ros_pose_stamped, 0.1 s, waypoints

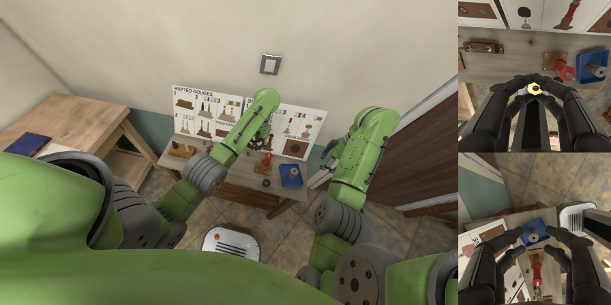R 495 -317 233, -1 0 -100, -99 16 1, 32, tips 19 -24 146, 18 24 147, -18 24 146, -18 -24 147. L 524 -2 222, -1 1 -100, 2 -100 -1, 0, tips 20 2 145, 18 -5 145, -18 -7 146, -18 9 147. Base. Camera 101 15 810, 51 13 -85, 24 -97 0
right_pose: {position: {x: 0.4947, y: -0.3170, z: 0.2335}, orientation: {x: 0.647, y: -0.762, z: -0.003, w: 0.002}}
right_gripper: {position: 0.0322}
right_thumb: {thumb_x: 0.0186, thumb_y: -0.0241, thumb_z: 0.1464}
right_index: {index_x: 0.0184, index_y: 0.0242, index_z: 0.1465}
right_middle: {middle_x: -0.0184, middle_y: 0.0237, middle_z: 0.1463}
right_ring: {ring_x: -0.0184, ring_y: -0.0240, ring_z: 0.1467}
left_pose: {position: {x: 0.5245, y: -0.0018, z: 0.2221}, orientation: {x: -1.000, y: -0.008, z: 0.004, w: 0.005}}
left_gripper: {position: 0.0000}
left_thumb: {thumb_x: 0.0199, thumb_y: 0.0023, thumb_z: 0.1451}
left_index: {index_x: 0.0184, index_y: -0.0053, index_z: 0.1454}
left_middle: {middle_x: -0.0184, middle_y: -0.0067, middle_z: 0.1458}
left_ring: {ring_x: -0.0184, ring_y: 0.0089, ring_z: 0.1465}
base: {forward: 0.0000, left: 0.0000, turn_left: 0.000}

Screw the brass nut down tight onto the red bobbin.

right_pose: {position: {x: 0.4940, y: -0.3202, z: 0.2337}, orientation: {x: 0.648, y: -0.761, z: -0.002, w: 0.000}}
right_gripper: {position: 0.0318}
right_thumb: {thumb_x: 0.0189, thumb_y: -0.0248, thumb_z: 0.1463}
right_index: {index_x: 0.0184, index_y: 0.0241, index_z: 0.1465}
right_middle: {middle_x: -0.0184, middle_y: 0.0243, middle_z: 0.1463}
right_ring: {ring_x: -0.0184, ring_y: -0.0237, ring_z: 0.1466}
left_pose: {position: {x: 0.5277, y: -0.0552, z: 0.2162}, orientation: {x: -0.999, y: 0.040, z: 0.002, w: 0.002}}
left_thumb: {thumb_x: 0.0181, thumb_y: -0.0027, thumb_z: 0.1428}
left_index: {index_x: 0.0184, index_y: 0.0047, index_z: 0.1409}
left_middle: {middle_x: -0.0184, middle_y: 0.0047, middle_z: 0.1408}
left_ring: {ring_x: -0.0184, ring_y: -0.0054, ring_z: 0.1406}
base: {forward: -0.0001, left: 0.0008, turn_left: 0.000}
